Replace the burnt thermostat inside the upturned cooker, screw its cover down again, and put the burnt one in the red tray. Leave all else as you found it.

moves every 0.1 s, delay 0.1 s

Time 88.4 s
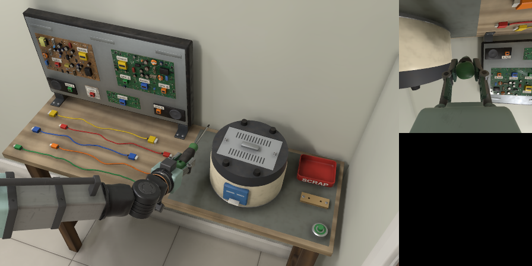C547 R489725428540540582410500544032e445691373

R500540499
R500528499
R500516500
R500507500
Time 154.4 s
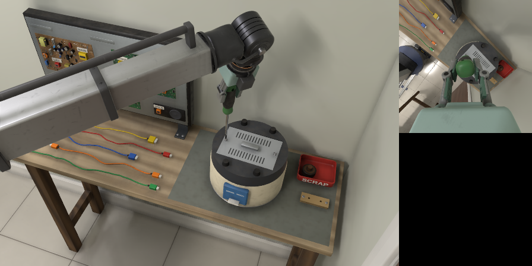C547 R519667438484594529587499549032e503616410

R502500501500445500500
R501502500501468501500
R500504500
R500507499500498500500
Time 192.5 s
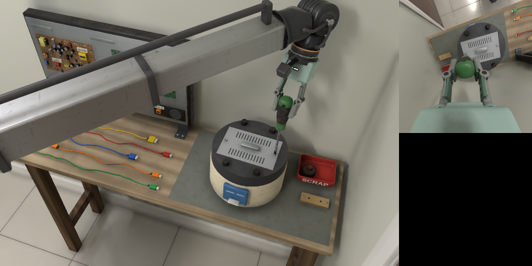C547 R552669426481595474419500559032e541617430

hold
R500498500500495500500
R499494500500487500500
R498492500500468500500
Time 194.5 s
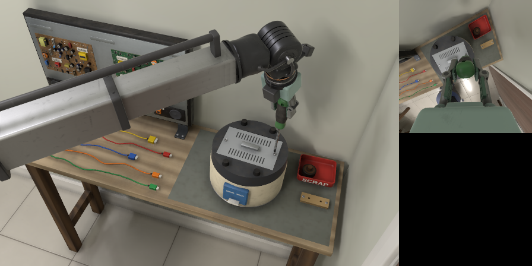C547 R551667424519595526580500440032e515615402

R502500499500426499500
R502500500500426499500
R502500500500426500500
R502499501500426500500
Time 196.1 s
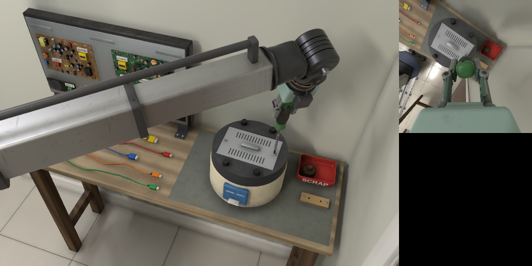C547 R551668424497594533599499512032e532617398

R498505500500575501500
R499505501500573501500
R499505501500573501500
R499505502500573501500
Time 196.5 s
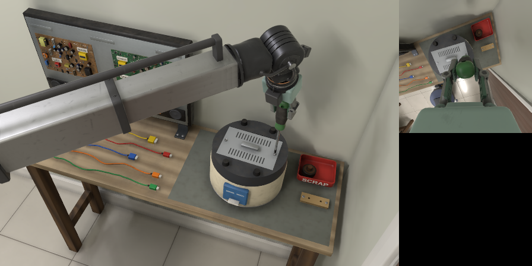C547 R550668424523594524574499433032e516617400

R500505502500573501500
R500505502500573501500
R501505502500574501500
R501502502500575500500
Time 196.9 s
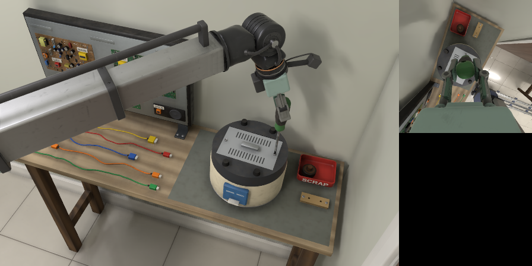C547 R550669425532595499500499400032e509617413

R502502502500576500500
R502502501500577500500
R502502501500576500500
R502502501499576500500
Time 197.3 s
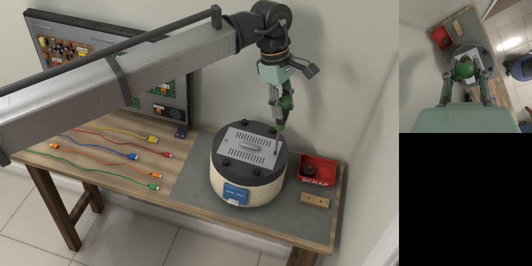C547 R551669426520595476423500436032e516617426

R502502500499576500500
R502502500499576500500
R502502500499576501500
R502502500499563501500
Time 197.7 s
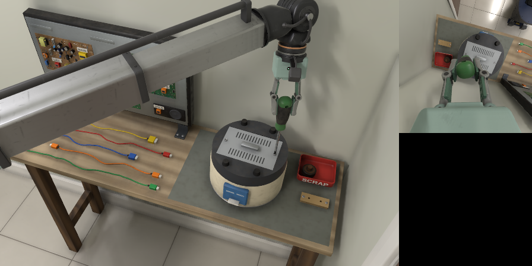C547 R551669426494595469401500517032e531617432

R501502500499540501500
hold
R499502500
hold
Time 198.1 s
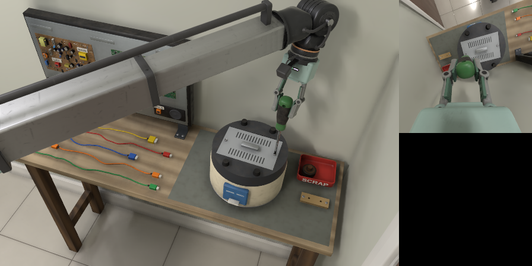C547 R552669426481595474419500559032e540617430

hold
R499498500500496500500
R499494500500488500500
R498493499501468500500
R497493499501448500500
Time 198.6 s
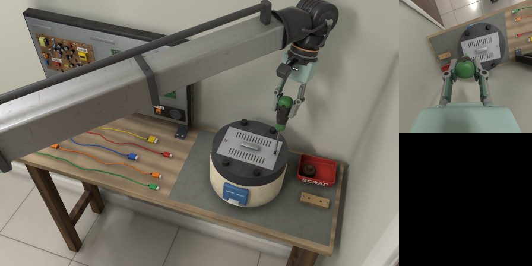C547 R552669426482595473417500555032e540617430

R497497499500434500500
R498498499499428500500
R498499499499426500500
R498499499500426500500
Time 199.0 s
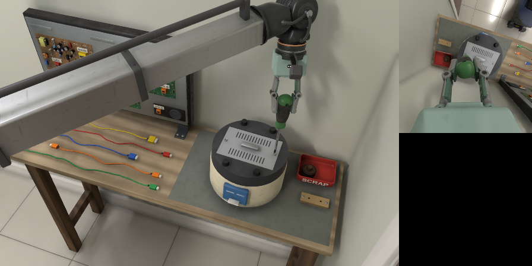C547 R551667426502595468400499492032e528615432

R498500499500426500500
R499500499500426500500
R499500498500426500500
R499500498500426499500
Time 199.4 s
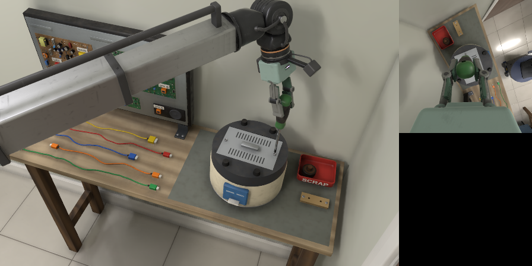C547 R551667425525595481441499420032e514615425

R500500498500427499500
R501500498500428499500
R501500499500429500500
R501500498500429500500
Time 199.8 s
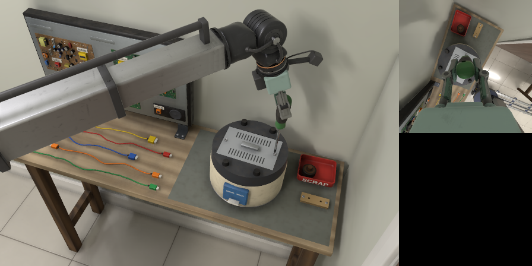C547 R550667425531595506521500402032e510616411

R501500498500429500500
R502500499500427499500
R502500499500426499500
R502499500500426500500
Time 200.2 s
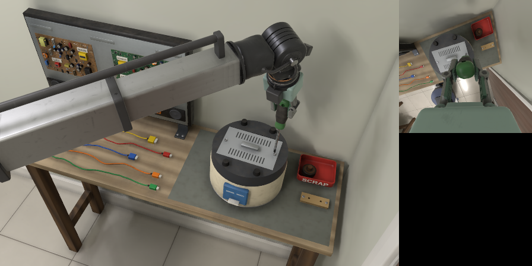C547 R551667424517595527586500449032e518616400

R502499500500426500500
R502499500500426500500
R502500501501426500500
R502500501500427500500
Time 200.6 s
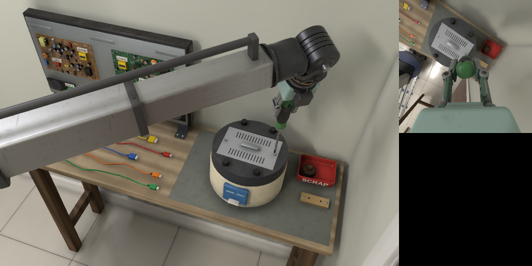C547 R551667424491595530595499531032e533615399

R502501501500445500500
R501502500500468500500
R501504499
R500506498500498500500
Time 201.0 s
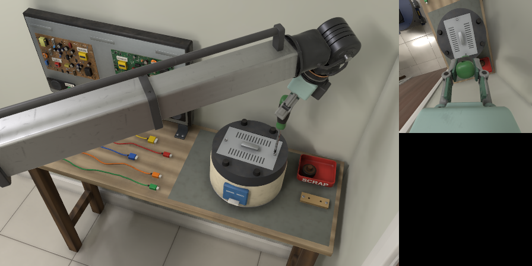C547 R552668425474595518554500584032e544616406

R499506499500517500500
R498504500500539500500
R497502499500557500500
R498502499500565501500
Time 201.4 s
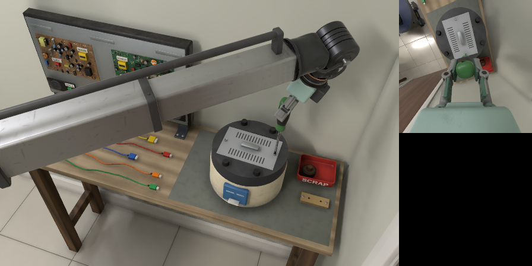C547 R552669424477595521565499576032e542617404

R498502500500568501500
R498502500500569501500
R498502501500569501500
R498502501500568501500
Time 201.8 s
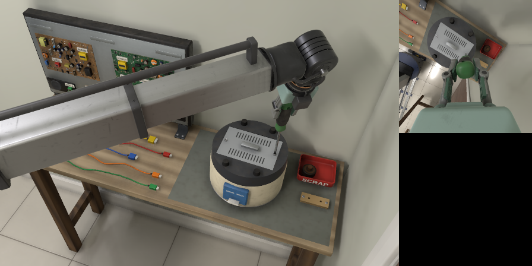C547 R551669424498595532599499510032e529617398

R498502501500568501500
R498502501501569501500
R498502501501569501500
R498502502501567500500
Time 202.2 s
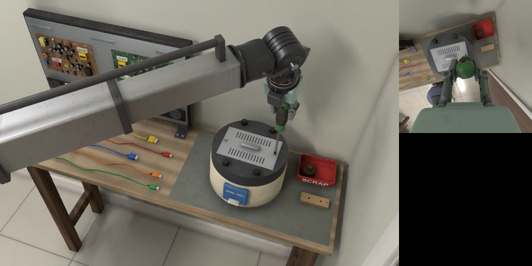C547 R551669424521595524578499437032e516617401

R498502502500551500500
R499502501500530500500
hold
hold
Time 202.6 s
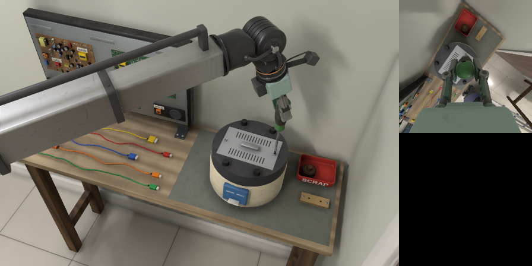C547 R550669425532594508527499404032e509617410

R500502500500501501500
hold
R500502501500508501500
R501502502500529501500
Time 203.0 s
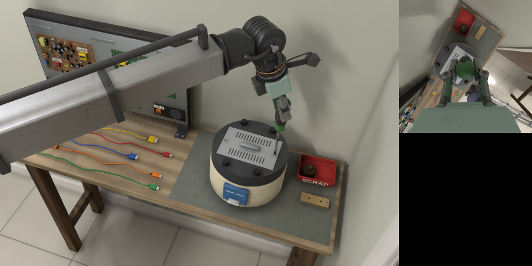C547 R550669425532594507523499403032e509617410

R501502502500550501500
R501502503500564501500
R501502502500570501500
R501502503500571500500
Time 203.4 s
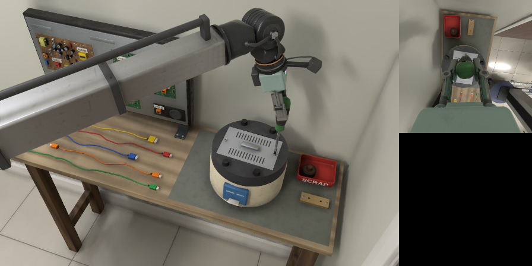C547 R550669425530595490470499405032e510617418

R500502503500563500500
R500502502500542500500
hold
hold
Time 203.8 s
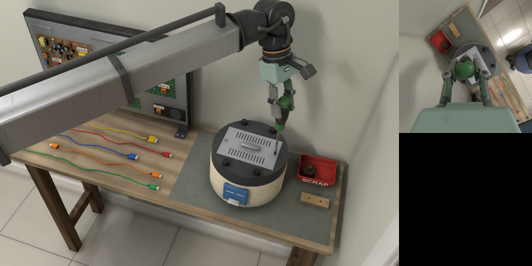C547 R551669426519595473419499441032e518617429

hold
hold
R501502500500522501500
R502502500500544501500
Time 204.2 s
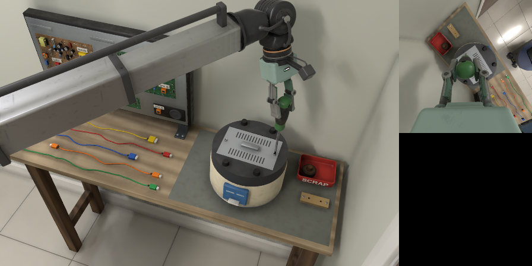C547 R551669426518595473417500444032e518617429

R502502500500560501500
R502502501500562501500
R501502501500546500500
hold
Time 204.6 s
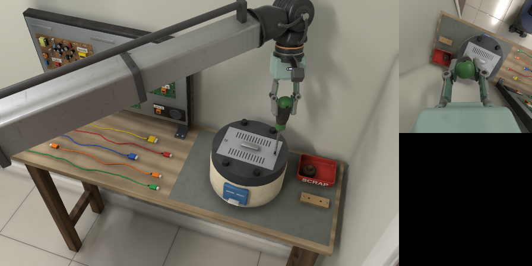C547 R551669426499595468400500502032e528617432

R500502501500511500500
hold
R500502500
hold
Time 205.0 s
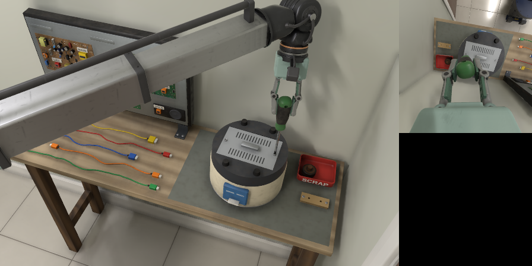C547 R551669426495595468401500515032e532617433

R499502500500500500500
R499502500500495500500
R499497499501492501500
R500488496504491501500
R496482490511491502500
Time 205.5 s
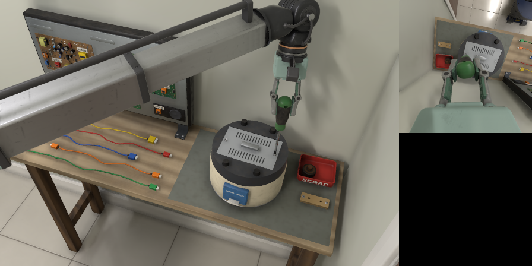C547 R551669426497595468401500511032e531617432

R489481482522489503500
R480494474535487503500
R472510467547487501500
R464524468552490499500
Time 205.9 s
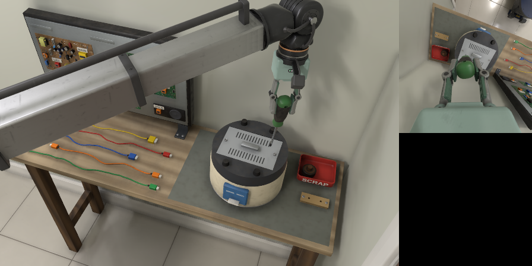C547 R548664421497599489400496498032e528611417

R457534475552496498500
R453539485547502497500
R449541494542507497500
R447540501537511496500
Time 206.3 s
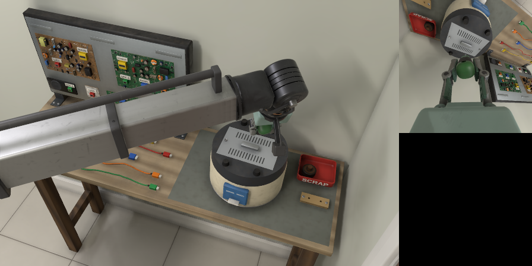C547 R535674413498589545401503490032e512625380

R446539506532515497500
R445538511528517498500
R446537515525519499500
R446537518523520499500
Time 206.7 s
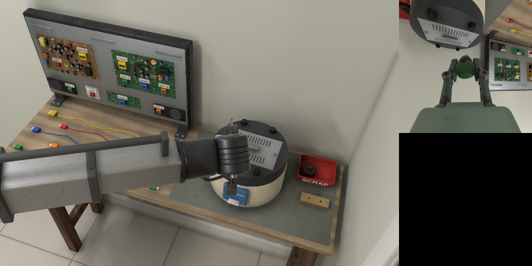C547 R517688414511565575401508507032e487648366

R447537520521521500500
R450538522517521501500
R453541523513519502500
R462547521509514502500
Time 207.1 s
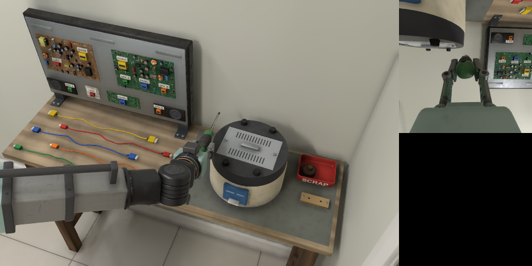C547 R500700421531544584405505532032e459669367

R473556517
R485563511502503501500
R494567505
R498563502
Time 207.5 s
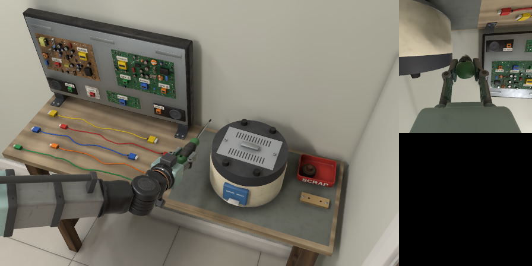C547 R489718428541537583410500544032e445686372

R500554500
R500542500
R499531500
R499520500
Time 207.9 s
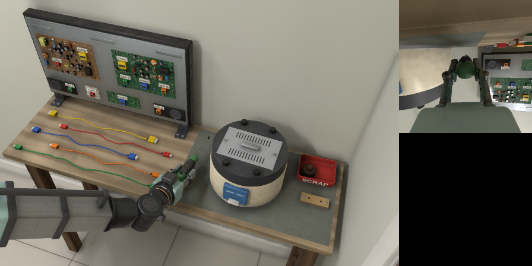C547 R489737428541538583410500544032e446703373

R499511500
hold
hold
hold
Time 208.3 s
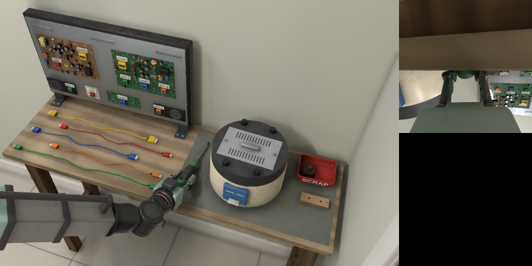C547 R489743428541538583410500544032e446707373

R500500500500500500522
hold
hold
hold
hold
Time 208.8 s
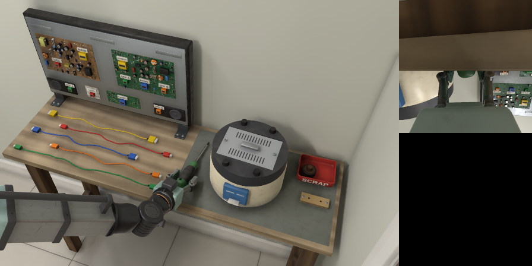C547 R489743428541538583410500544055e446707373

hold
R500498500
R499489498
R498477495
R496468491
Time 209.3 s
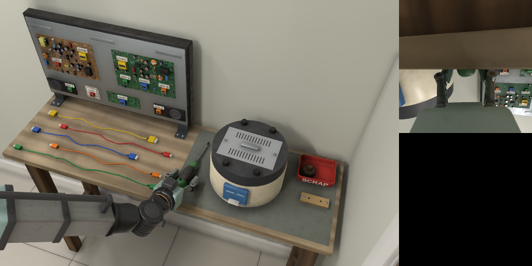C547 R489742428541538583410500544054e446707373

R494463487
R491459481
R488455474
R485453468
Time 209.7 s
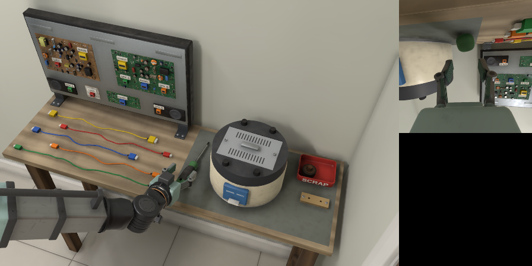C547 R487730424540538583410500544054e443696370

R484453466
R486460471
R489469477
R494482487
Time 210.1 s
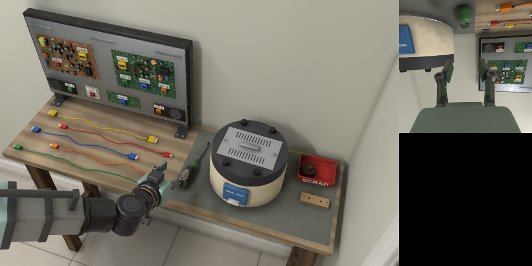C547 R482715414540538583410500544054e437682360

R497492494
hold
hold
hold
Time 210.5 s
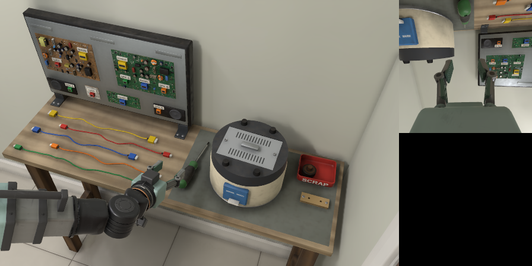C547 R480710410541538583410500544054e435678357

hold
hold
hold
hold
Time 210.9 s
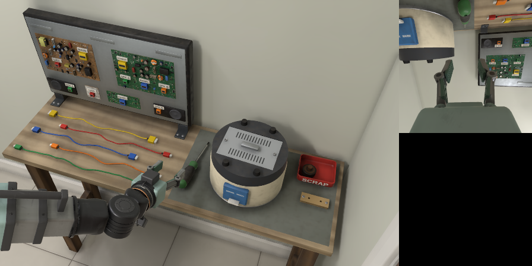C547 R480710410541538583410500544054e435678357

hold
hold
hold
hold
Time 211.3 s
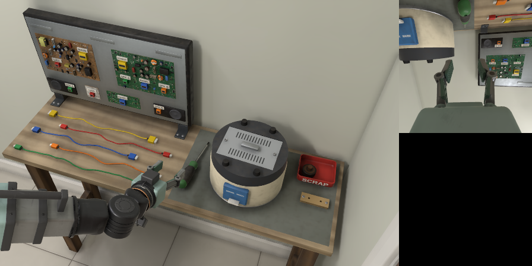C547 R480710410541538583410500544054e435678357

done
